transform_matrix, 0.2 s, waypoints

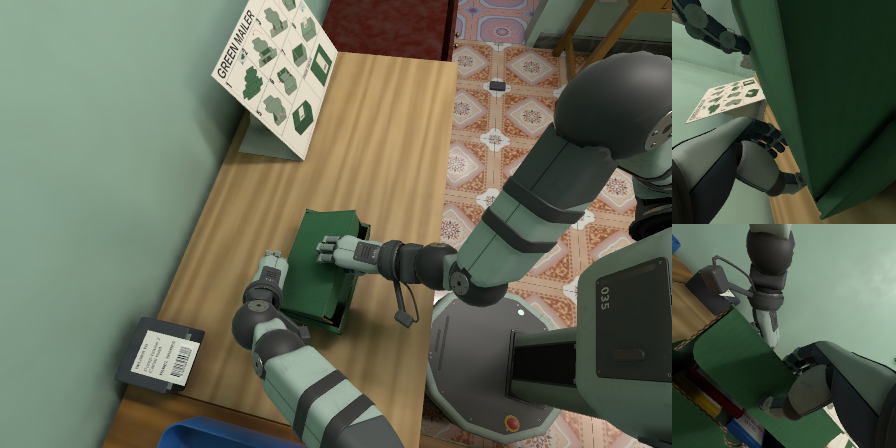R 541 1 932, 46 0 -89, 89 -1 46, 41, tips 13 12 104, 17 66 105, 3 66 105, -11 65 102. L 668 50 867, 37 0 -93, -6 100 -2, 40, tips 13 -13 104, 18 -66 105, 4 -66 105, -10 -66 102. Base. Camera 450 149 1510, 18 -36 -92, -95 -29 -7
right matrix: 0.013 0.887 0.462 0.541 1.000 -0.012 -0.005 0.001 0.001 0.462 -0.887 0.932; gripper: 0.041; thumb: 0.013 0.012 0.104; index: 0.017 0.066 0.105; middle: 0.003 0.066 0.105; ring: -0.011 0.065 0.102
left matrix: -0.928 -0.058 0.367 0.668 -0.062 0.998 0.001 0.050 -0.366 -0.022 -0.930 0.867; gripper: 0.040; thumb: 0.013 -0.013 0.104; index: 0.018 -0.066 0.105; middle: 0.004 -0.066 0.105; ring: -0.010 -0.066 0.102
base: 0.000 0.000 0.000

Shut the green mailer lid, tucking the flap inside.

right matrix: 0.014 0.887 0.461 0.541 1.000 -0.013 -0.005 0.002 0.001 0.461 -0.887 0.924; gripper: 0.040; thumb: 0.012 0.014 0.104; index: 0.018 0.066 0.105; middle: 0.003 0.067 0.105
left matrix: -0.929 -0.058 0.366 0.669 -0.062 0.998 0.001 0.051 -0.365 -0.022 -0.931 0.867; thumb: 0.013 -0.012 0.105; index: 0.017 -0.066 0.105
